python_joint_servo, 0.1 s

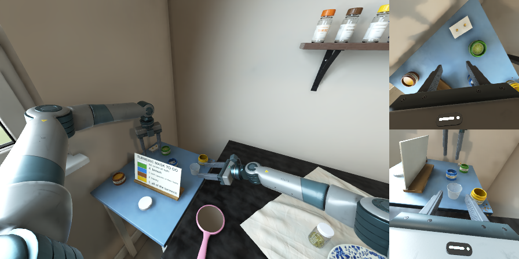R joints 76 6 -103 72 -30 19 -77, 638 267 48, 2 91 -41, 100 -2 0, 71. L joints 101 66 -112 81 96 -78 73, 602 580 82, 0 0 -100, 87 -50 0, 76. Torso joints 616. Base. Camera 135 46 616, 76 41 -51, 48 -88 0
right.servo_j([1.320, 0.109, -1.805, 1.254, -0.518, 0.335, -1.351])
right.gripper.move(0.071)
left.servo_j([1.760, 1.158, -1.960, 1.410, 1.678, -1.369, 1.275])
left.gripper.move(0.076)
torso.move(0.616)
base.move(0.000, 0.000, 0.000)

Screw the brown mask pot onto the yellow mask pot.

right.servo_j([1.326, 0.126, -1.803, 1.269, -0.518, 0.342, -1.349])
